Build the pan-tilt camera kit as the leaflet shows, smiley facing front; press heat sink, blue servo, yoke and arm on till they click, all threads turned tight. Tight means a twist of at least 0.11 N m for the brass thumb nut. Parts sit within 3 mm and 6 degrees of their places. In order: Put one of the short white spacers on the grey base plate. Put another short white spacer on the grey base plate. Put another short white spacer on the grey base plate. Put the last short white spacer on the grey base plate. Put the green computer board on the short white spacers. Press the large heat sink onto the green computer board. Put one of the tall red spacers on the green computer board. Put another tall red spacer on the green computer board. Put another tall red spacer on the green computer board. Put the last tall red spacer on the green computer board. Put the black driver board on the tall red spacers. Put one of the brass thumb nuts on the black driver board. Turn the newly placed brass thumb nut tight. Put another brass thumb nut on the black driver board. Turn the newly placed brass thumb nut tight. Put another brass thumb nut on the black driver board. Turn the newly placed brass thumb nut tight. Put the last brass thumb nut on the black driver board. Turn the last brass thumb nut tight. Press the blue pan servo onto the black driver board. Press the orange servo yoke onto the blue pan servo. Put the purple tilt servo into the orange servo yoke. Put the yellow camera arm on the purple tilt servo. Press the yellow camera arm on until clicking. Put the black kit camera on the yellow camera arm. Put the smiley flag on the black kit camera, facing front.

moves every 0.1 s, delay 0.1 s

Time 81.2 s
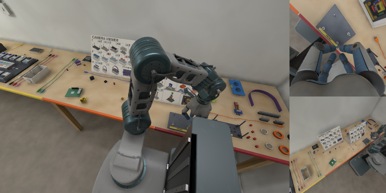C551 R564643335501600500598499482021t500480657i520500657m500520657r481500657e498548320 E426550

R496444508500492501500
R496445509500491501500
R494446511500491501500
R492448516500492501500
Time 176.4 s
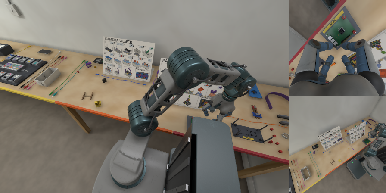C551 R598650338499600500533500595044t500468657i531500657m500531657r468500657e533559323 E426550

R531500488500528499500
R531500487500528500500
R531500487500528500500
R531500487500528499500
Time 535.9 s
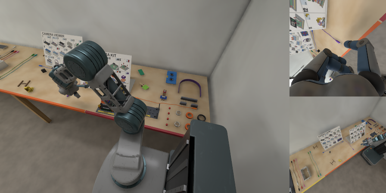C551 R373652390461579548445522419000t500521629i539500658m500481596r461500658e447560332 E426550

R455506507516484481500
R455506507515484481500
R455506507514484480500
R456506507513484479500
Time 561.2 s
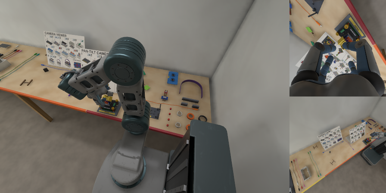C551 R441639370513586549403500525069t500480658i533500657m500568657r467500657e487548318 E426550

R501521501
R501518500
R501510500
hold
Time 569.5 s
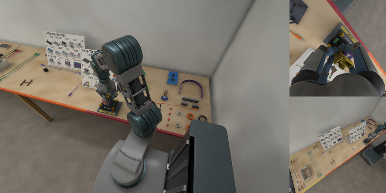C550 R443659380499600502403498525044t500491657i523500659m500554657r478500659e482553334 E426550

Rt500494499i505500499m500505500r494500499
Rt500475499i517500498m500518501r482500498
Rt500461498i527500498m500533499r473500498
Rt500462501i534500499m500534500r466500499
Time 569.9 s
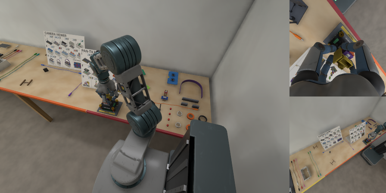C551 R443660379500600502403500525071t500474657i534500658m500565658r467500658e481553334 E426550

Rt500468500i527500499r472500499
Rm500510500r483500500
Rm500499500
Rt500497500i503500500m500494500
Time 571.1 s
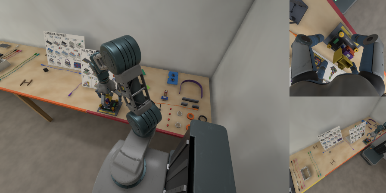C551 R443660379500600502403500525119t500435657i566500657m500573658r435500658e481553334 E426550

hold
hold
hold
hold
R500498500
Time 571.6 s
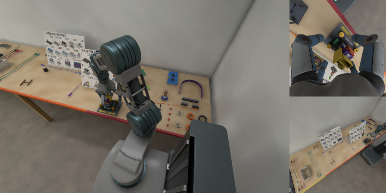C551 R443660379500600502403500525112t500435657i566500657m500566658r435500658e481553334 E426550

R500491500
R499482500
R499472500
R500466500
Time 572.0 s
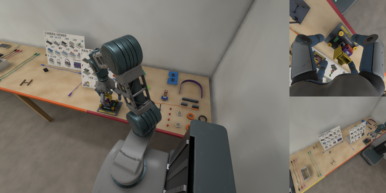C551 R443653379500600502403500525112t500435657i566500657m500566658r435500658e484551331 E426550

R500465500
R500471500
R499483500
R500495500499500500500
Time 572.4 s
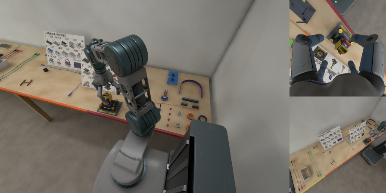C551 R443641379500600502403500525112t500435657i566500657m500566658r435500658e487550327 E426550

R500500500
hold
Rt500501500i499500500r501500500
R497494498500503500500t500512500i488500500m500488500r511500500
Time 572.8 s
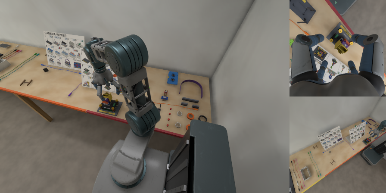C551 R443641379500600502403500525112t500435657i566500657m500566658r435500658e487550328 E426550

R493485494500507500500
R487475496500512500500t500512500i488500500m500489500r511500500
R482469503500517500500t500511500i488500500m500488500r512500500
R480473519500520500500t500505499i493500499m500493499r507500499
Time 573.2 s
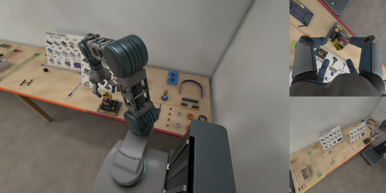C550 R438632379500600502409499541084t500449657i552500658m500553658r448500658e485549326 E426550

R481483535499521500500t500517496i474500494m500474494r526500494
R484493546499521500500t500504499i494500499m500493499r507500499
R486498551500521500500t500516497i478500494m500477494r523500494
R486500551500522501500t500494502i509500502m500509502r491500502
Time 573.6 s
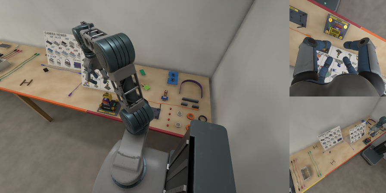C551 R431627395501600500425500566056t500461655i536500655m500536655r464500655e474553338 E426550

R487501550500522501500e475521539
R488501548501520500500e476524537
R489501544501518500500i506500502e476524533
R490500538501516500500m500502501
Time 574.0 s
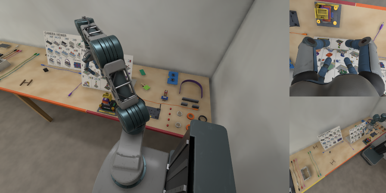C551 R426627415500600500448500585071t500455657i544500657m500545657r455500657e463562354 E426550

R491501531501513500500
R494501520501509500500
R498500509
hold
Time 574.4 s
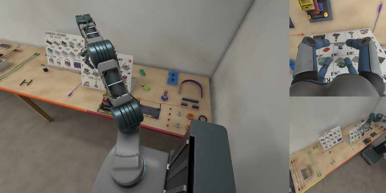C551 R424627425500600500460500592072t500455657i545500658m500546658r455500657e456569361 E426550

R500500499
hold
hold
hold
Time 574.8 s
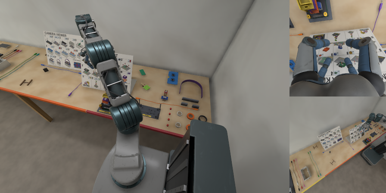C551 R423627424500600500460500592072t500455657i545500658m500546658r455500657e456568360 E426550

hold
B502500500
B507500500
B513500500
B520500500
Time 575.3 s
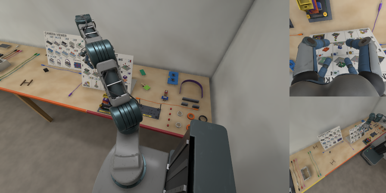C551 R423627424500600500460500592072t500455657i545500658m500546658r455500657e455568361 E426550

B527500500
B533500499
B539500499
B545500499
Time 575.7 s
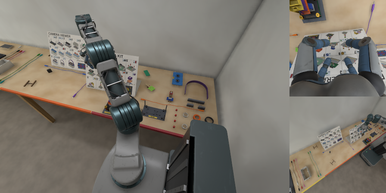C551 R423627424500600500460500592072t500455657i545500658m500546658r455500657e454568361 E426550

B550500500
B554500500
B558500500
B562500499
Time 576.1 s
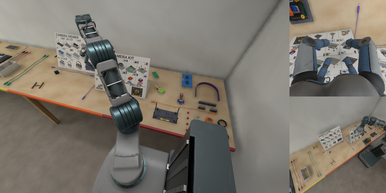C551 R423627424500600500460500592072t500455657i545500658m500546658r455500657e453568361 E426550

B565500499
B568500499
B570500499
B571500499
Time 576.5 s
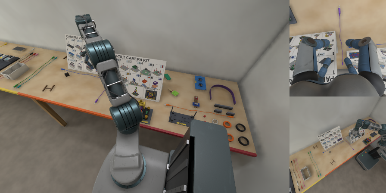C551 R423627424500600500460500592072t500455657i545500658m500546658r455500657e452568361 E426550

B571500499
B572500500
B571500500
B570500499
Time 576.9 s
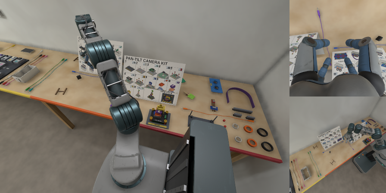C551 R423627424500600500460500592072t500455657i545500658m500546658r455500657e452568361 E426550

B568500499
B565500499
B562500500
B558500499
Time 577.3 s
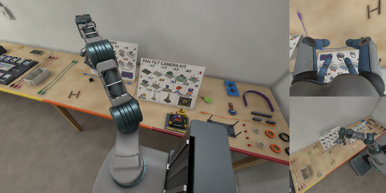C551 R424627424500600500460500592072t500455657i545500658m500546658r455500657e456568360 E426550

B554500499
B549500499
B544500500
B539500500
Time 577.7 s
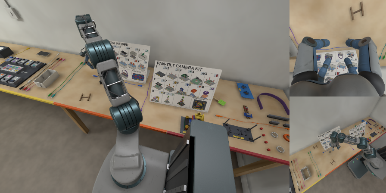C551 R424627424501600500460500592072t500455657i545500658m500546658r455500657e454568361 E426550

B533500500
B526500500
B520500500
B513500500
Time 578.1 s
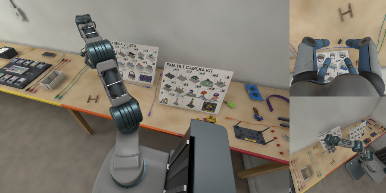C551 R424627424501600500460500592072t500455657i545500658m500546658r455500657e455568361 E426550

B507500500
hold
hold
hold
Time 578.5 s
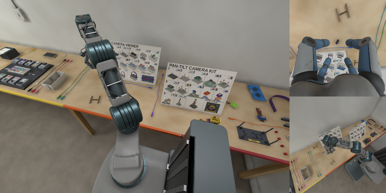C551 R424627424500600500460500592072t500455657i545500658m500546658r455500657e456568360 E426550

hold
R503500509500499500500e493504505
R507501518500497500500e482507508
R509511524500496500500e481511512
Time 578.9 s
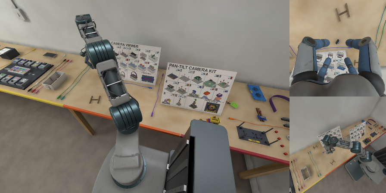C550 R424627426500600500459500591072t500455657i545500658m500546658r455500657e455569361 E426550

R509525524500495500500e494516516
R509538519500494500500e505514515
R507547512500493500500e507510510
R501551505501493500500
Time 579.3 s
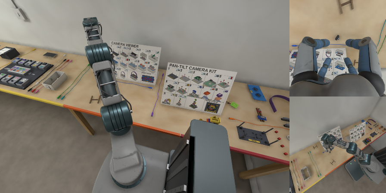C551 R428639436500600499452501588072t500455657i545500658m500546658r455500657e452576368 E426550

R499550501501493500500
R500545500500494501500
R500540500500495501500
R500533500500495500500
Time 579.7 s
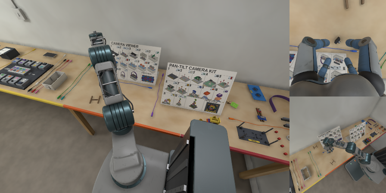C551 R428659436500600499444501583072t500455657i545500658m500546658r455500657e453580371 E426550

R499525499501496500500
R500515499
R500506500
R500501500500500500500
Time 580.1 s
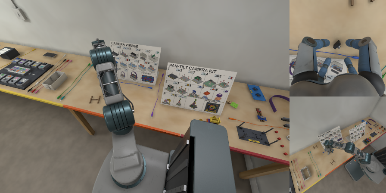C551 R428668436500600500440500580072t500455657i545500658m500546658r455500657e452581372 E426550

hold
hold
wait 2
R500508500t500508501i491500500m500491500r508500501
R500516501500499500500t500511501i488500500m500488500r511500501
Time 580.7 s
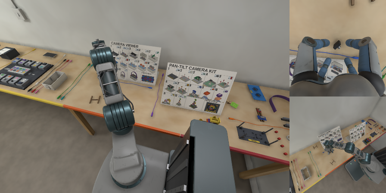C551 R428668436500600500440500580072t500455657i545500658m500545658r455500657e452582372 E426550

R500520501t500505500i496500500m500496500r504500500
R500518500t500510496i484500495m500484495r515500495
R500515499t500503500i497500500m500497500r504500500
R500511500t500511497i484500495m500484495r516500495
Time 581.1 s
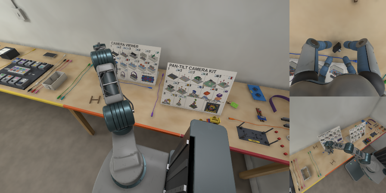C551 R428676436500600500439500580047t500466656i532500656m500532656r467500656e451585374 E426550

R500506500t500518493i475500488m500474488r526500488
R500502500t500498501i504500502m500504502r496500502
Ri511500504
Ri513500505m500520508r487500505
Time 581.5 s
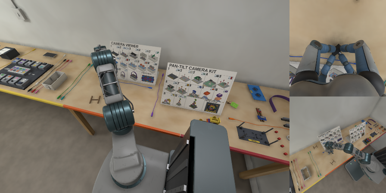C551 R428679436500600500440500580019t500478653i523500654m500517651r476500654e451586374 E426550

Ri507500502m500509503r494500502
Rt500504500i496500500m500496500r504500500
Rt500512500i487500499m500486499r514500499
hold
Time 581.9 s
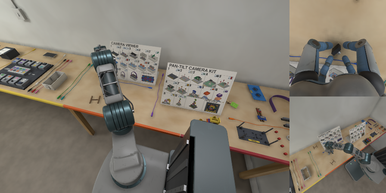C551 R428678436500600500440500580043t500469657i532500658m500531658r468500658e451586374 E426550

Rt500512500i488500500m500487500r513500500
Rt500512500i494500500m500488500r509500500
Rt500502498i495500497m500497498r505500497
Rt500504495i488500493m500494494r512500492
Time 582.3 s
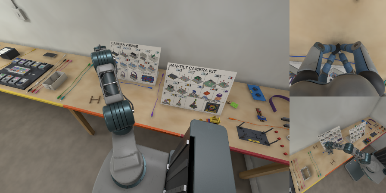C550 R428678437500600500440500580019t500480659i524500659m500518659r477500660e451586374 E426550

Rt500507494i483500491m500490492r516500490
Ri485500492
Rm500492496r515500493
R500494500i486500493r514500493
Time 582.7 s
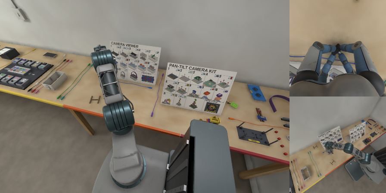C551 R428678436500600500440500580018t500480656i523500657m500517655r478500657e451586374 E426550

R500482499m500493496
R502468498500502500500i485500493r515500493
R505457496500509500500
R509451493500517500500
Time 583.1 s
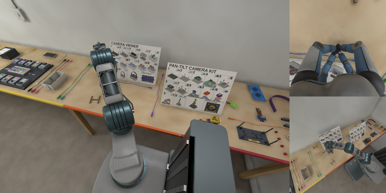C551 R429669436500600500442500581018t500480656i523500657m500517655r478500657e453580371 E426550

R513449491500523500500
R518451489499528500500
R524455486499530500500
R531462482499530500500m500494497
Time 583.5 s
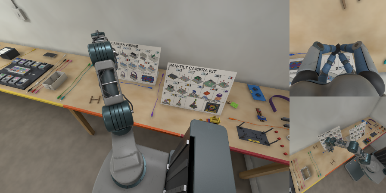C551 R435649432500600500473500596018t500480656i523500657m500517655r478500657e457568363 E426550

R538473477499529500500
R543484474499529500500e525476473
R545493472499529500500e525479473
R547497472499529499500e523482473
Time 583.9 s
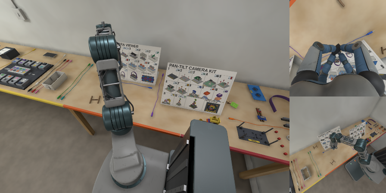C551 R451638422499600500516500599018t500480656i523500657m500517655r478500657e467557351 E426550

R547500472499529499500
R546500472499529500500
R547500472499530500500
R547500472499529500500
